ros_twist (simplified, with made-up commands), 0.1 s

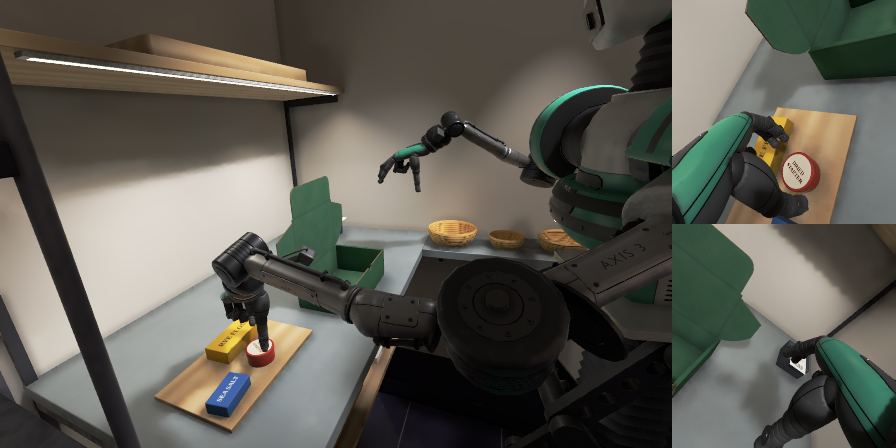R 420 -371 255, 24 -3 -97, 96 -13 24, 96, tips 15 -12 123, 23 106 124, 6 106 125, -10 40 66, -21 39 60. L 634 156 75, 0 0 -100, -64 77 0, 70, tips 15 -4 125, 24 -89 126, 6 -89 125, -10 -40 66, -21 -39 59. Base. Camera 315 599 441, 30 -91 -30, -95 -29 -8

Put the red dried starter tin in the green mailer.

right_twist: {linear: {x: 0.000, y: 0.000, z: 0.000}, angular: {x: 0.00, y: 0.00, z: 0.00}}
right_gripper: {position: 0.096}
right_thumb: {thumb_x: 0.000, thumb_y: 0.000, thumb_z: 0.000}
right_index: {index_x: 0.000, index_y: 0.000, index_z: 0.000}
right_middle: {middle_x: 0.000, middle_y: 0.000, middle_z: 0.000}
right_ring: {ring_x: 0.000, ring_y: 0.000, ring_z: 0.000}
right_little: {little_x: 0.000, little_y: 0.000, little_z: 0.000}
left_twist: {linear: {x: 0.013, y: 0.003, z: -0.105}, angular: {x: -0.02, y: 0.05, z: 0.12}}
left_gripper: {position: 0.070}
left_thumb: {thumb_x: 0.000, thumb_y: 0.000, thumb_z: 0.000}
left_index: {index_x: 0.000, index_y: 0.000, index_z: 0.000}
left_middle: {middle_x: 0.000, middle_y: 0.000, middle_z: 0.000}
left_ring: {ring_x: 0.000, ring_y: 0.000, ring_z: 0.000}
left_little: {little_x: 0.000, little_y: 0.000, little_z: 0.000}
cmd_vel: {linear: {x: 0.000, y: 0.000}, angular: {z: 0.00}}
